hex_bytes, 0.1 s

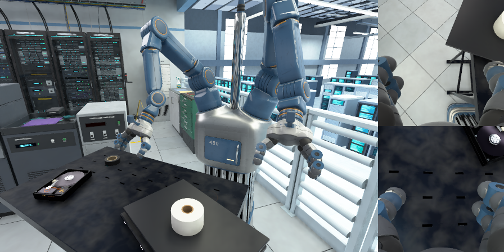R -224 303 659, -39 74 -54, -85 -7 52, 85, tips 0 -55 116, 15 53 117, -15 53 118. L 238 238 422, -31 71 -64, -90 0 44, 104, tips 0 64 116, 15 -63 117, -15 -62 117. Camera 404, 0 31 95, 100 1 0

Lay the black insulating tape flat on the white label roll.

7A99227F97C37F182E3FB800800800800800800800800800800800800800800800188800800800800800800800800800
